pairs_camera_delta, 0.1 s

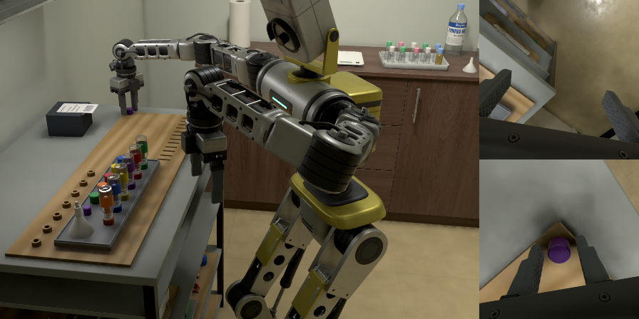R -378 -172 1933, -1 89 45, 59 -36 72, 40. L -67 47 1130, -1 89 45, 39 42 -82, 110. Base. Camera 1607, 1 -90 -45

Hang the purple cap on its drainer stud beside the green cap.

R: position x=+0 y=+0 z=+0 rotation rx=-0.1 ry=-0.2 rz=+0.4 grip=-4 | base forward=+0 left=+0 turn_left=+0.0
